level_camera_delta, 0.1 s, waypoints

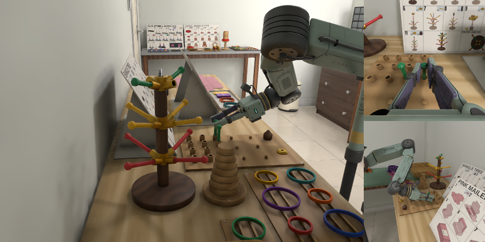R 119 335 917, -91 41 -8, -9 0 100, 14. Base. Camera 399, 0 34 94, 100 0 0

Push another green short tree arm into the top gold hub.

R499478499501500501486 B500500500
